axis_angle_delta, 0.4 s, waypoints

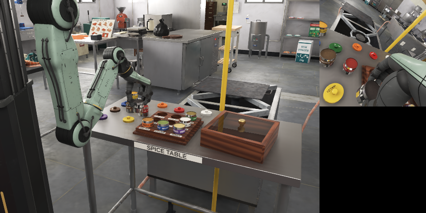R 317 317 116, -1 0 -100, 84 54 -1, 42, tips 19 25 149, 31 86 150, 8 86 150, -14 51 67. Base. Camera 331 -898 558, 7 93 -36, 100 -7 0

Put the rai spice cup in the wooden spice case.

position: 13.7 -4.6 0.8; rotation: 0.02 -0.12 -0.99 7.8; gripper: 2.7; thumb: 0.1 1.9 -0.4; index: -0.1 -1.0 -0.2; middle: 0.0 -1.1 -0.3; ring: 0.0 0.0 0.0
base: 0.0 0.0 0.0
